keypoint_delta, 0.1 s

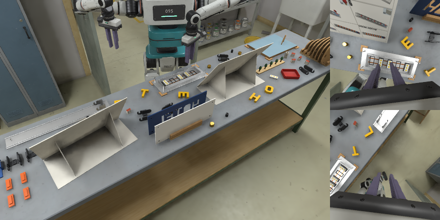R -311 699 1228, 0 100 0, -89 0 45, 32. L 145 775 1196, 0 100 0, -62 0 -78, 36. Base. Camera 940, 0 71 70, 100 1 0

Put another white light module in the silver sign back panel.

R500500500501500500501500500 L544467491512500493488500507 B500500500
